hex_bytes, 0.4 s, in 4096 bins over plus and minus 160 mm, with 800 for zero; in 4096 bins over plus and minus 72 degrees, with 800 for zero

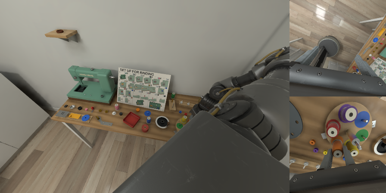R 344 657 410, -5 99 13, -94 0 -33, 31. L -425 260 0, 0 100 0, -1 0 100, 110. Base. Camera 741, 0 73 68, 100 0 0

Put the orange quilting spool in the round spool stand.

80B7FF872800800800D17800800800800800800000800800800
